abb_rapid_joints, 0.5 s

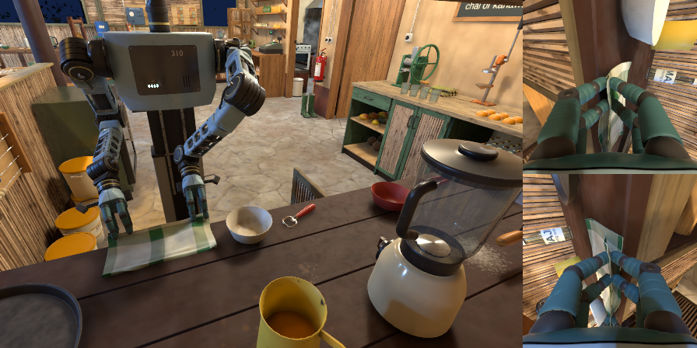R joints -42 -4 2 123 -152 26 -29, 391 -199 887, 84 17 -51, -52 0 -86, 0, tips 18 -5 132, 19 7 132, -19 9 129, -19 -3 131. L joints 79 -7 -143 107 -162 93 148, 391 14 887, 85 -1 -53, 53 0 85, 0, tips 19 6 132, 19 -9 132, -19 -7 131, -19 7 132. Torso joints 809. Camera 1038 -48 1400, -80 33 -50, 37 93 2
T_ROB_R: MoveAbsJ [-41.8,-3.5,1.5,123.2,-151.8,25.9,-29.0], vmax, fine, tool0;
T_ROB_R: g_MoveTo 0.0;
T_ROB_R: Set_thumb [18.1,-4.8,131.7];
T_ROB_R: Set_index [18.6,7.3,131.5];
T_ROB_R: Set_middle [-18.6,9.0,128.8];
T_ROB_R: Set_ring [-18.6,-2.6,130.6];
T_ROB_L: MoveAbsJ [79.5,-7.2,-143.4,107.2,-162.0,92.9,148.2], vmax, fine, tool0;
T_ROB_L: g_MoveTo 0.0;
T_ROB_L: Set_thumb [18.6,5.5,131.6];
T_ROB_L: Set_index [18.6,-9.4,132.1];
T_ROB_L: Set_middle [-18.6,-6.7,131.5];
T_ROB_L: Set_ring [-18.6,6.5,132.2];
Set_torso [808.6];

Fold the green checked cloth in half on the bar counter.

T_ROB_R: MoveAbsJ [-31.6,-8.9,3.6,129.4,-156.7,38.2,-27.6], vmax, fine, tool0;
T_ROB_R: g_MoveTo 0.1;
T_ROB_R: Set_thumb [18.2,18.4,117.3];
T_ROB_R: Set_index [18.6,-25.5,109.6];
T_ROB_R: Set_middle [-18.6,-17.0,113.8];
T_ROB_R: Set_ring [-18.6,25.0,110.2];
T_ROB_L: MoveAbsJ [93.4,0.2,-135.6,113.5,-156.3,86.5,140.1], vmax, fine, tool0;
T_ROB_L: g_MoveTo 0.6;
T_ROB_L: Set_thumb [18.6,-25.6,108.6];
T_ROB_L: Set_index [18.6,35.4,93.8];
T_ROB_L: Set_middle [-18.6,35.8,93.9];
T_ROB_L: Set_ring [-18.6,-37.7,92.6];
